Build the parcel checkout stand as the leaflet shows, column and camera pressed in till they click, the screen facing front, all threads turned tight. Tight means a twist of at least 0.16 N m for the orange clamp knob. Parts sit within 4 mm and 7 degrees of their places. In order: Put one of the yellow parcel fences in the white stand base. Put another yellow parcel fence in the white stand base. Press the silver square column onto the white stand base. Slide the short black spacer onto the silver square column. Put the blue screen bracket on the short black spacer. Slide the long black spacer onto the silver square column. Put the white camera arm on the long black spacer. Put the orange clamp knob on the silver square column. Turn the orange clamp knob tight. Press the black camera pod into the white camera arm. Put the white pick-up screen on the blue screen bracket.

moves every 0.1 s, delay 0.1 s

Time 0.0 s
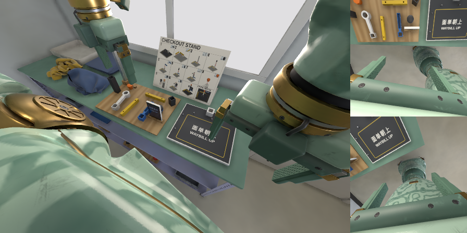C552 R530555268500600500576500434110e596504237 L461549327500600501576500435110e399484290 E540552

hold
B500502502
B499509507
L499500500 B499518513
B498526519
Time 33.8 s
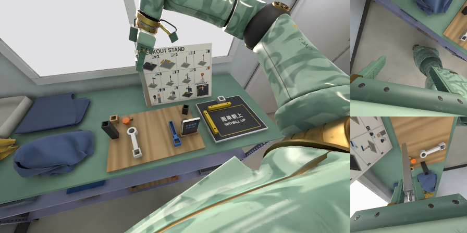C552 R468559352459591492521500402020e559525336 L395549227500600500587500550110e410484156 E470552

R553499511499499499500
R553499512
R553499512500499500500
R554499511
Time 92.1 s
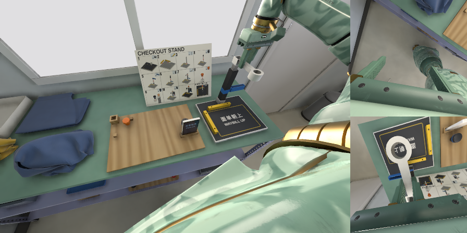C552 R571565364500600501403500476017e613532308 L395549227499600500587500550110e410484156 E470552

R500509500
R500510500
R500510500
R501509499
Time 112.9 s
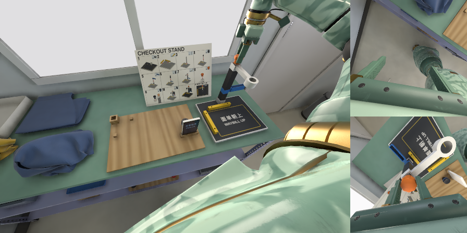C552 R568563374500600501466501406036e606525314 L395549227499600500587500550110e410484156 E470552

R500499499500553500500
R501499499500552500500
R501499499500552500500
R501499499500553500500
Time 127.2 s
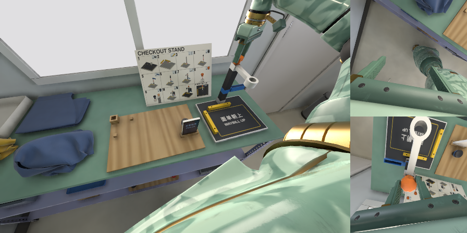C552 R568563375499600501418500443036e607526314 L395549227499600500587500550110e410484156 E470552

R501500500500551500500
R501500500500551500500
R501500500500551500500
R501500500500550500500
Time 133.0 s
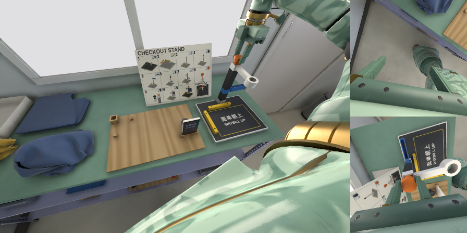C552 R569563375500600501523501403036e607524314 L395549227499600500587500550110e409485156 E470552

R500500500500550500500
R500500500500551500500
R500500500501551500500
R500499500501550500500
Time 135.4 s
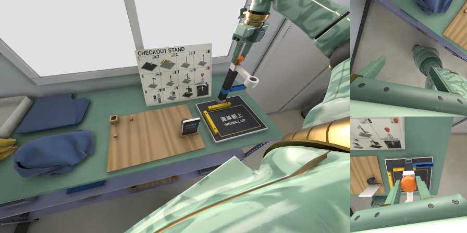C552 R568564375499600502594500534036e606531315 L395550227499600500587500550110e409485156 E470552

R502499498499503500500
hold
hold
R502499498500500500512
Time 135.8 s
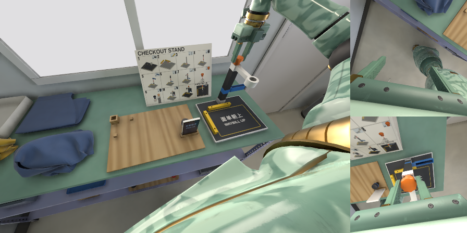C552 R568564375499600502597500525036e606531315 L395550227500600500587500550110e409485156 E470552

hold
hold
hold
hold
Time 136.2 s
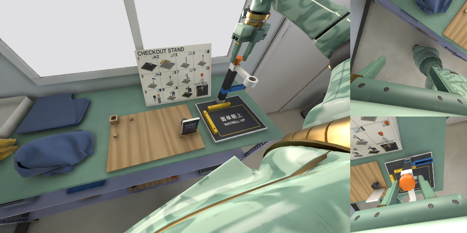C552 R568564375499600502597500525048e606532315 L395550227499600500587500550110e409485156 E470552

hold
R500499499500481500500
R500500500500461500500
R500500500500455500500
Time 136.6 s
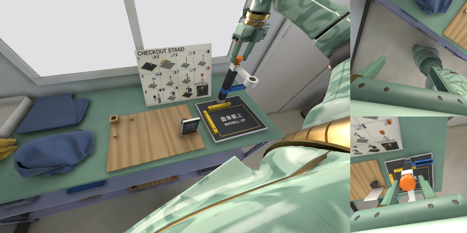C552 R568564374499600502593500537048e606531315 L395550227499600500587500550110e409485156 E470552

R500500499500458500500
R500500499500474500500
R500500500
hold
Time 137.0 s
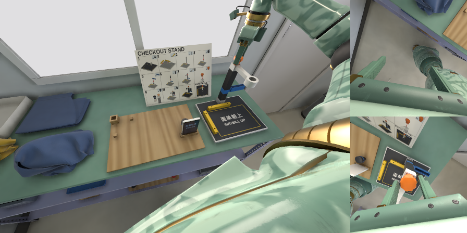C552 R568564374499600501559499581048e606531315 L395550227499600500587500550110e409485156 E470552

R500500500500501500460
R500499499500500500460
R500499499500500500460
hold
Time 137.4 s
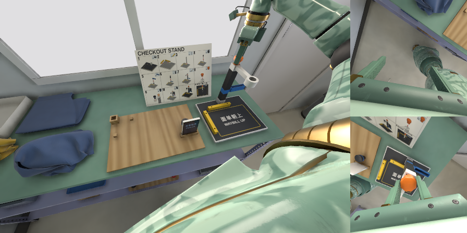C552 R568564374499600501558499581036e606531315 L395550227499600500587500550110e409485156 E470552

hold
hold
R500499500500514500505
R500499500500528500500
R500499500500533500500
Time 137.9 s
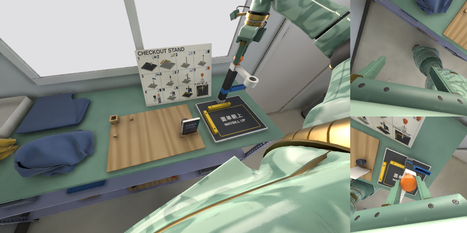C552 R568564375499600501569500572037e606531315 L395550227499600500587500550110e409485156 E470552

R500499500500531500505
R501499500500520500500
hold
hold
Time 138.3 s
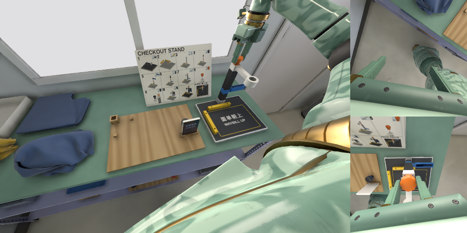C552 R568564375499600501590500545037e606532316 L395550227499600500587500550110e409485156 E470552

R500499500500501500525
hold
hold
hold
hold
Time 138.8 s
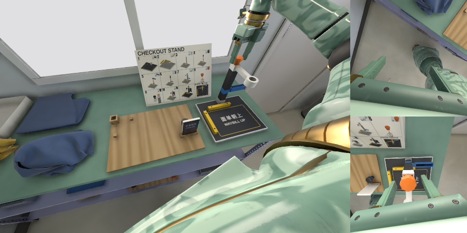C552 R568564375499600501590500544062e606532316 L395550227499600500587500550110e409485156 E470552

hold
R501492499
R501483499
R500474500e496486502 Le500501500
R500470500e494483502
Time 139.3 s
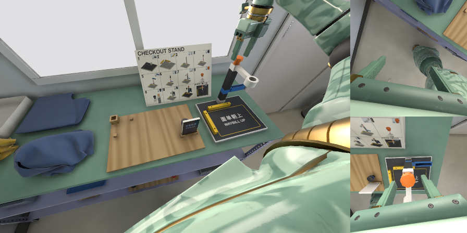C552 R568559374499600501590500544062e605530316 L395550227499600500587500550110e409485156 E470552

R501473499e495485501
R501481499e496485500
R501490500
hold
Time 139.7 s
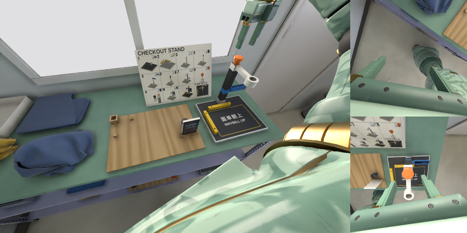C552 R569548374499600501590500544062e603523316 L395549227499600500587500550110e409485156 E470552

hold
hold
hold
B498496495
B495489485
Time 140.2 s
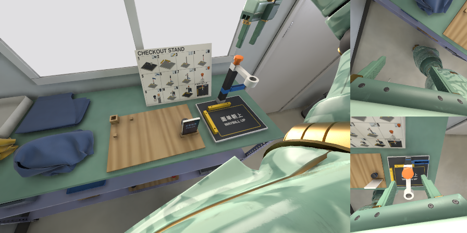C552 R569548374500600501590500544062e603522316 L395549227499600500587500550110e409485156 E470552

B491481475
B488473466
B485468459
B483465454
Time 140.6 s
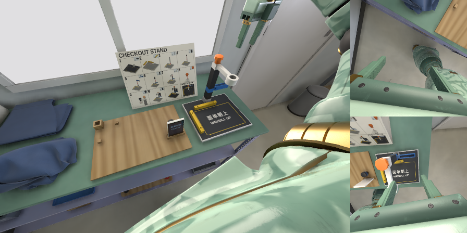C552 R569548374500600501590500544062e600522317 L395549227500600500587500550110e408485154 E470552

B482463452
B482463452
B483465454
B485469459
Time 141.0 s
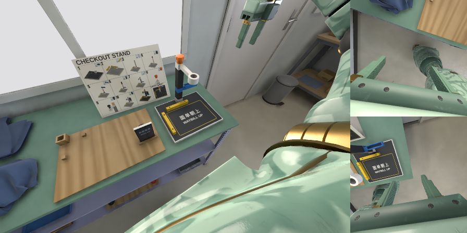C552 R569548374499600501590500544062e599522318 L395549227499600500587500550110e408485154 E470552

B488474467
B492481476
B495489485
hold
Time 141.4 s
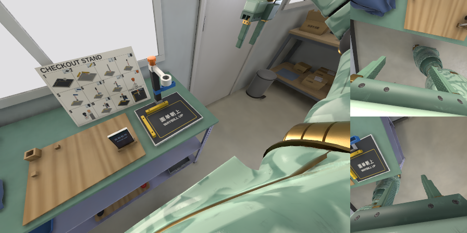C552 R569548374499600501590500544062e601522317 L395549227499600500587501550110e408485155 E470552

hold
hold
hold
hold
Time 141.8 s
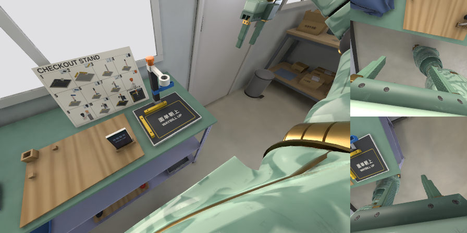C552 R569548374500600501590500544062e604522316 L395549227499600500587500550110e409485156 E470552

hold
hold
E505500
E526500
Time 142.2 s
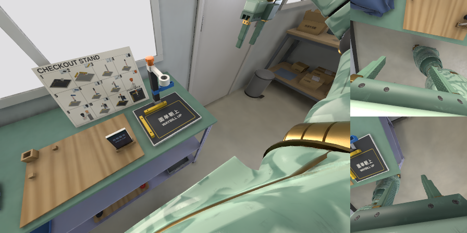C552 R569548374500600501590500544062e603522316 L395549227499600500587500550110e409485156 E470552

E558500
E588500
E605500
E602500
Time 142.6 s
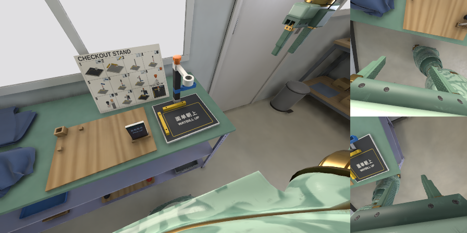C552 R603548351500600501598500519062e622522286 L398549254500600500597500526110e393485182 E485552

E579500
hold
hold
hold
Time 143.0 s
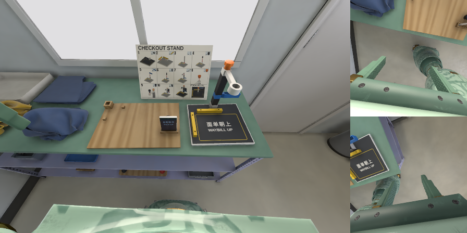C552 R636548312500600501599500487062e633522244 L411549285500600501600500493110e383485218 E503552

hold
hold
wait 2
R500490500
R499481500500499500500
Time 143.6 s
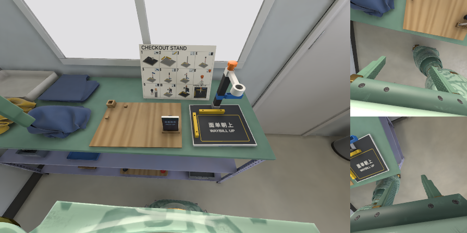C552 R637548310500600501599500485062e633522242 L411549286500600501600500492110e382485220 E504552

R495479500500495500500e495482502
R491481501500491500500e494479501
R487489501499486500500e495485501
R485498502499483500500e497492501
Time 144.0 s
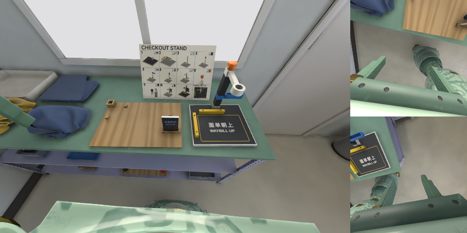C552 R635539310500600501600500495062e631515243 L411549286500600501600500492110e383485220 E504552

R484502503500482500500
R484503502500481501500
R484503502499481501500
R484503503499482501500
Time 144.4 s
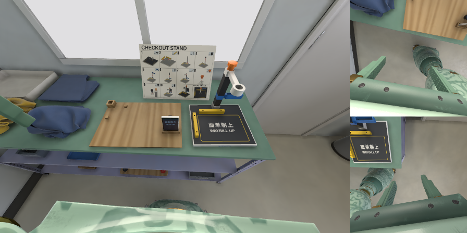C552 R628540311500600500597500524062e630513244 L411549286500600501600500492110e383485220 E504552

R484503503500482501500
R484502502500482501500
R484502502500481501500
R484503502500481501500
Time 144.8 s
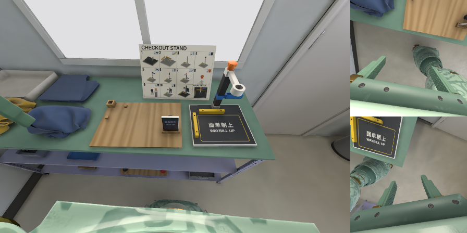C552 R620542313499600499586501551062e630513246 L411549286500600501600500492110e382485220 E504552

R484503502500482501500
R484503503500482501500
R484503502500482501500
R484503502500482501500
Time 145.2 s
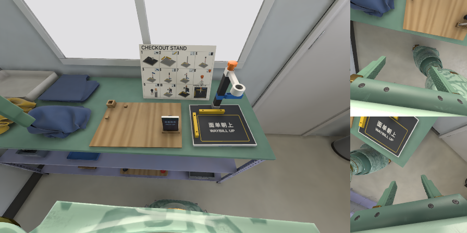C552 R613544314499600498568502573062e629513248 L411549286500600501600500492110e382485220 E504552

R484503502500482501500
R484503503500482501500
R484503503500481502500
R484503502500481502500
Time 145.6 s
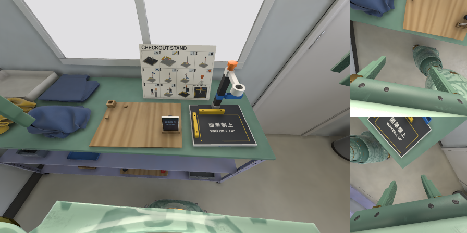C552 R606545315498600497545503589062e628512250 L411549286500600501600500492110e382485220 E504552

R484502502500482501500
R484503502500482501497
R484503503500482501500
R484503503500482502500
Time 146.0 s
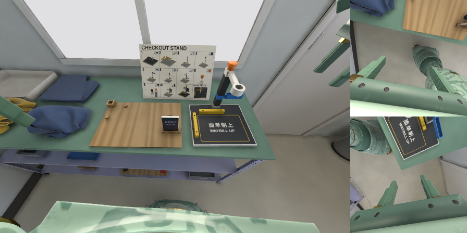C552 R599547317498600496517504598059e627512253 L411549286500600501600500492110e383485220 E504552

R485503502500482502500
R485503502500482501500
R484503502500481501500
R484503502500482502500
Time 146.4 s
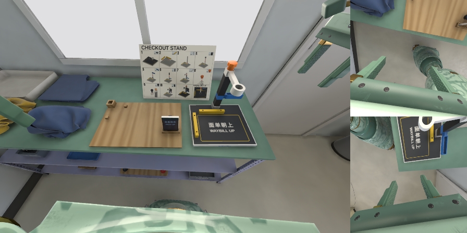C552 R592548318497600495488505599059e625511256 L411549286500600501600500492110e382485220 E504552

R484502503500482502500
R484502503501482502500
R484503502501482502500
R484503502500482502500
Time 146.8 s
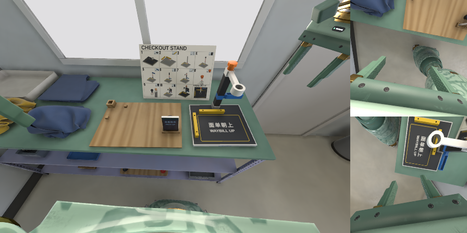C552 R585550319496600494461504592059e622510260 L411549286500600501600500492110e383485219 E504552

R484503502500482502500
R484503502500482502500
R484503502501481502500
R485503503501482502500e492495508
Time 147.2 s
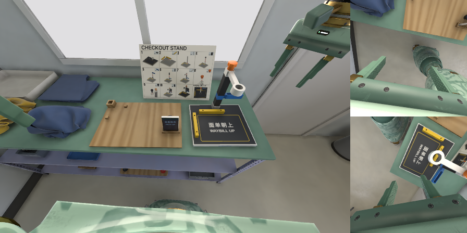C552 R577551320495600493436502577059e620510264 L411549286500600501600500492110e383485219 E504552

R485503503500482502500
R484503502500482502500
R484503502501482502500
R484503502501482502500
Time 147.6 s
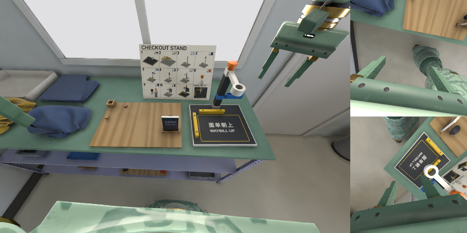C552 R570553322495600492417500555059e617508268 L411549286500600501600500492110e383485219 E504552

R484503502501482502500
R484503503501482502500
R484503503500482502500
R485502502500483502500
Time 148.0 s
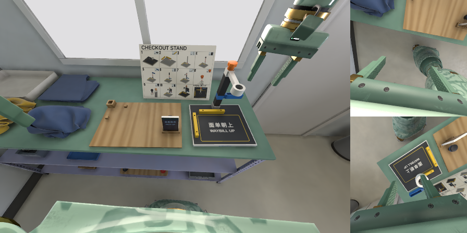C552 R563554323495599491405498530059e613508272 L411549286500600501600500492110e383485219 E504552

R491501501500489502500
hold
hold
hold
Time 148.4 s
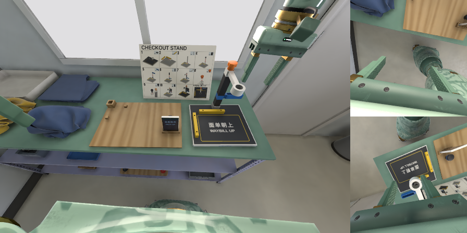C552 R560555324494599490401496517059e611508274 L411549286500600501600500492110e383485219 E504552

hold
R501500499
hold
hold
hold
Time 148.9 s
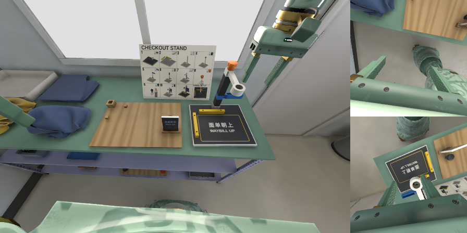C552 R560555323494599490402496517059e611508274 L411549286500600501600500492110e383485219 E504552

R493501500501492501500
R486502502501484502497
R484503503501482502500
R484503503501482502500
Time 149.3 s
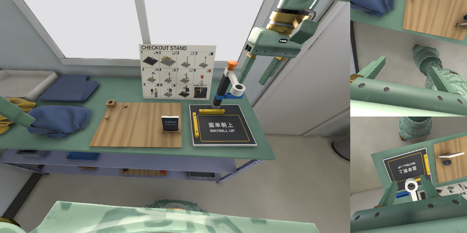C552 R556556324494599490400494501056e609508276 L411549286500600501600500492110e383485219 E504552

R484503502500482502500
R484503502500482503500
R484503502501482503500
R484503502501482503500
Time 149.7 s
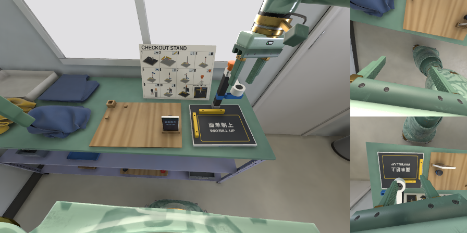C552 R549557325493599489404490473056e605508280 L411549286500600501600500492110e383485219 E504552

R484503502501482503500
R484503503501481503500
R484503503501482502500
R485503502501482502500
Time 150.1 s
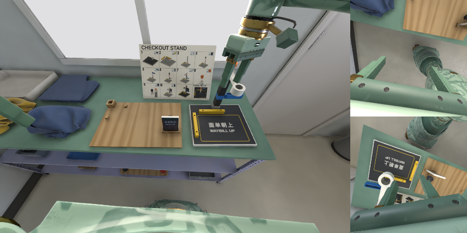C552 R542559327493599488416487447056e600509283 L411549286500600501600500492110e383485219 E504552

R484503502501482503500
R484503502501482503500
R485503502501482503500
R484503502501482503500
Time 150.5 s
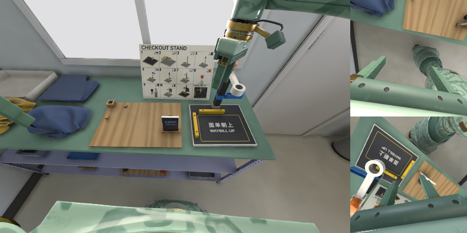C552 R535561328493599487435485425056e595509287 L411549286500600501600500492110e383485219 E504552

R484503503501482503500
R484503503501482503500
R484503502501482503500
R485503502501482503500
